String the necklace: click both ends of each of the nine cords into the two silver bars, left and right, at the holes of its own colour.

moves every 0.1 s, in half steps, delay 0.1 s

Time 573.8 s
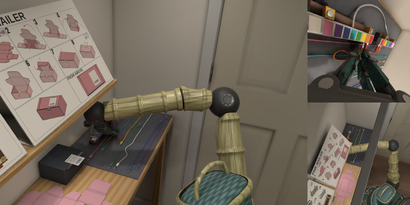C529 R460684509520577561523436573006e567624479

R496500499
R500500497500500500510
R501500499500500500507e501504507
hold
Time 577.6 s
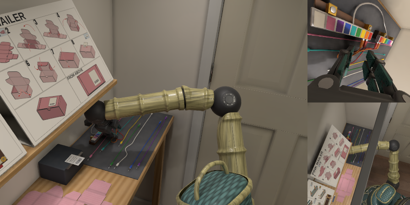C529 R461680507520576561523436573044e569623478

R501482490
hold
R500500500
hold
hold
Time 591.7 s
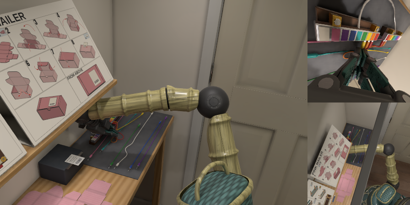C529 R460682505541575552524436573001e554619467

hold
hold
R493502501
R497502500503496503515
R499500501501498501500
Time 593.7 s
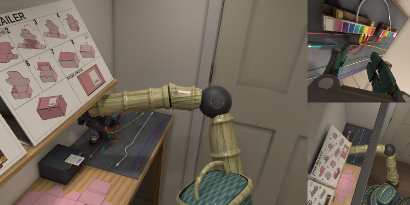C529 R460676502540575553524436573054e555617464

R578492503499530501500e545492502
R588496522497548503500e541488492
R582498542490556510500e537488491
R568494553483558520500
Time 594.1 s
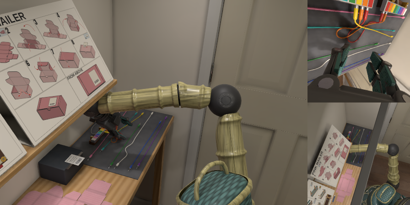C529 R477676504551576539543438565054e566614463

R557498564480556526500
R547502569482552530500
R537502570488552533500e558530549
R535504573492554534500e561530546
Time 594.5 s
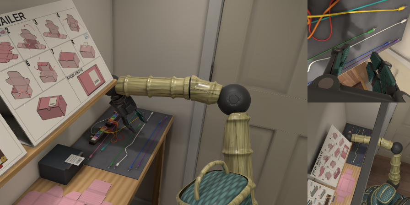C529 R488676516546588511574455550054e575617469

R528506575496552535500e558528538
R522504575500552537500e558524529
R516506578505554535500e558530535
R508508581506556531500e548530533
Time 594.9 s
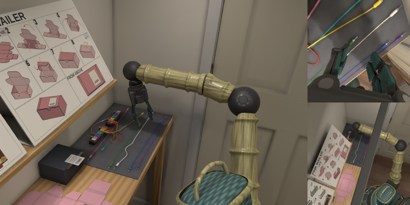C529 R494677533521598494597481516054e587623478

R498510585507560524500e517520522
R485510584507560515500e485510516
R472510568506546506500e461506512
R468510547504532501500
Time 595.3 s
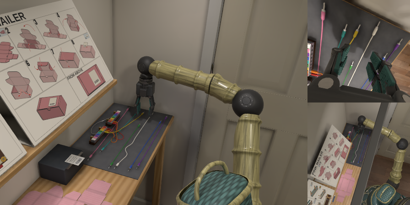C529 R494679551499600494596499471054e592628484

R478506523503516500500
hold
hold
hold
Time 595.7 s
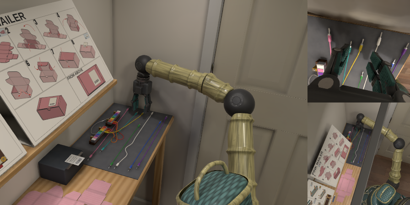C529 R491680558498600495590500457054e585629485

R493504482500498500462
R487510468
R486518466
R490524473500498500500
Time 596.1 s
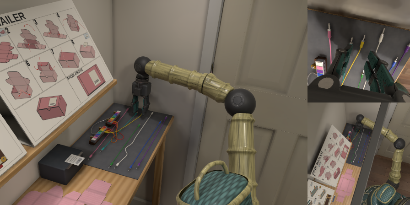C529 R489682554498600495591500458031e586628484

R496528484
R499524493e507506507
R499514499e504508507
R500504503e501504504
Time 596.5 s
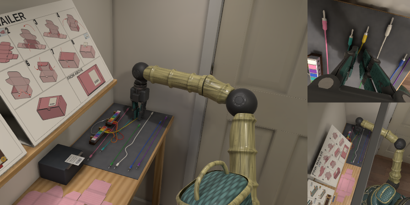C529 R487688551498600495591500458016e587628484

R503502508
R506502514
R509502517
R509502520
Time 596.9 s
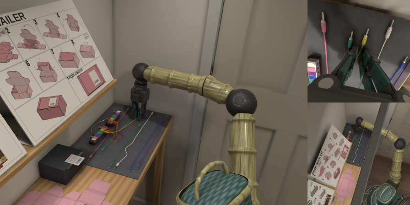C529 R488688553498600495591500458016e587628485

R509502520
R507502518
R504504513
R501506504
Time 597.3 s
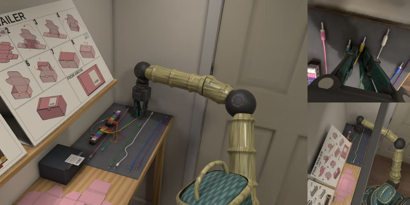C529 R490688556498600495591500458016e587629486

R500508500501500499484
R500508500500500500500
hold
hold
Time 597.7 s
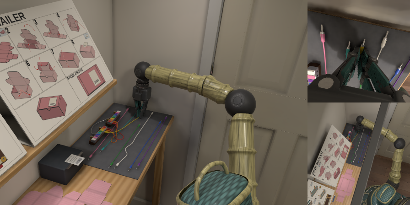C529 R490688556498600496591500458007e586629486

hold
hold
R496486493500494503500
R493470482503484506500e514498497
R491462469504466513500e537504500
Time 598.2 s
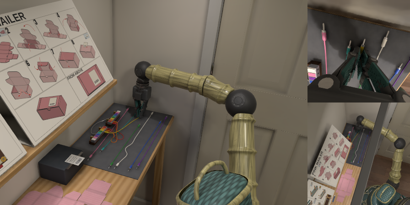C529 R490686556497600496592501461006e587629486

R491470463506452520500e555512506
R491480463503444523500e562522516
R491486463500442523500e557532525
R488492466497440525500e547540532
